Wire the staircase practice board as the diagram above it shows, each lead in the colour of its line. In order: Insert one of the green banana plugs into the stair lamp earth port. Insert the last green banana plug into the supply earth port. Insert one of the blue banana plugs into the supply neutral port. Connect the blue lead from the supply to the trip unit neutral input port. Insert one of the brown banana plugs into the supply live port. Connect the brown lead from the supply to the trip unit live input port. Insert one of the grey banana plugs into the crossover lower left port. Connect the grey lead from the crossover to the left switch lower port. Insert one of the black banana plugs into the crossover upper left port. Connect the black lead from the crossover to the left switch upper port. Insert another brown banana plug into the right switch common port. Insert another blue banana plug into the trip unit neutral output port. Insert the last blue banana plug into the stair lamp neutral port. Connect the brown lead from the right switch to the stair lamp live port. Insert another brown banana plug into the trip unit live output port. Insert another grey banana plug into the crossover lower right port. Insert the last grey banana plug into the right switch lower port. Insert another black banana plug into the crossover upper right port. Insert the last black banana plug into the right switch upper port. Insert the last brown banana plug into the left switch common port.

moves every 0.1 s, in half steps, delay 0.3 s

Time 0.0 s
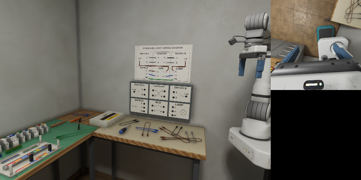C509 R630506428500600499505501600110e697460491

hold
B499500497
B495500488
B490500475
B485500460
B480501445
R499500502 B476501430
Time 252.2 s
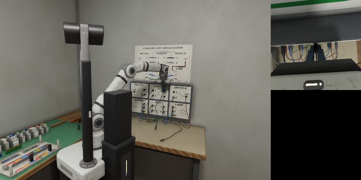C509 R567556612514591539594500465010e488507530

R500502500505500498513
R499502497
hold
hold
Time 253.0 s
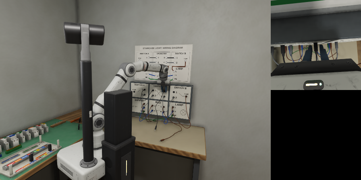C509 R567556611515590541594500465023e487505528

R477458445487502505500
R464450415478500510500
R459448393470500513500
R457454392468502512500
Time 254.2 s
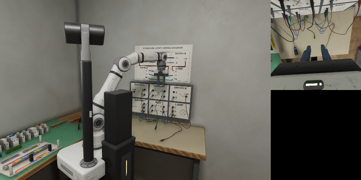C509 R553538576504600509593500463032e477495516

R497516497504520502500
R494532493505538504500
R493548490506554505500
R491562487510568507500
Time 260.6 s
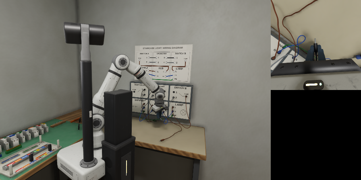C509 R551599559508590542422532446010e476492504

R534442522491426463500
R537440530491424463500
R541440539488424464500
R548442553487424465500
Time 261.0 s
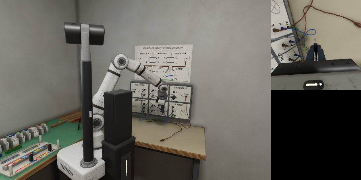C509 R557587561510591540468541415011e475491504

R550442563487424465500
R553440566488424464500
R554442569489426466500
R549450569490434469500
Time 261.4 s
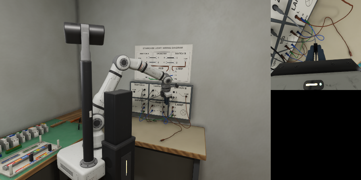C509 R567572570512591539538532413011e479494508

R546462568492444474500
R537476559495462482500
R528490548496480489500
R517500534498492495500
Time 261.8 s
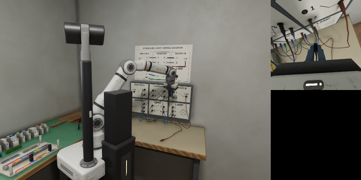C509 R578560585514591538584510446011e489501517

R509502519
R503500508
hold
hold
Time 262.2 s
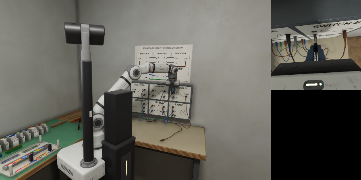C509 R584557596515591538593500463011e496510524

hold
R501500503502498501500
R503500508503498499500
R505502513501498498500
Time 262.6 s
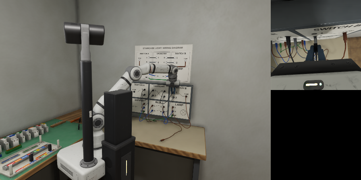C509 R584557597515591538593500463011e497510525

R505502518501498498500
R506502520
R507500519
R507498519
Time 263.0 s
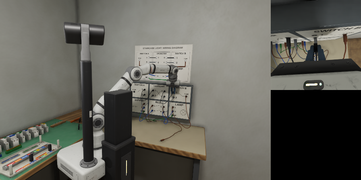C509 R585557599515591539593500464011e498511526

R509500519
R510500522
R510500522
R510502527
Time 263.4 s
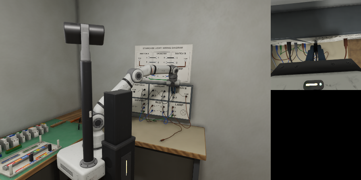C509 R586557602515591539594500465011e500515528

R511502525
hold
hold
R504502511
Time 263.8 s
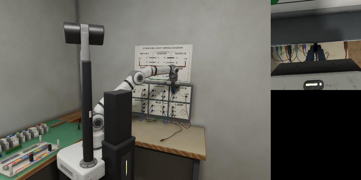C509 R587557604514591538594500465011e502519531

R500502500505500498512
R499500497
R499500497
hold
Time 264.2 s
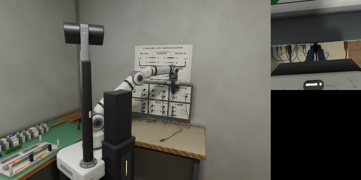C509 R587557604514591538594500465010e502518531

hold
hold
hold
hold
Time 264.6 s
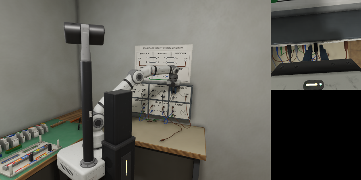C509 R587557604515590540594500465022e501516529

R499492497500500500509
R498484490499502502500
R493474477499510506500
R493468464499522513500
R489466447497538521500
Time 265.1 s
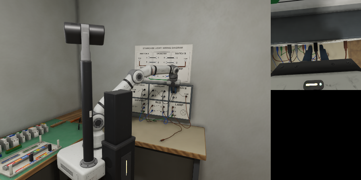C509 R587556603515590540594500465023e501516529

R490468436495552529500
R490474427496564533500
R491478425493570534500
R488478422490574535500
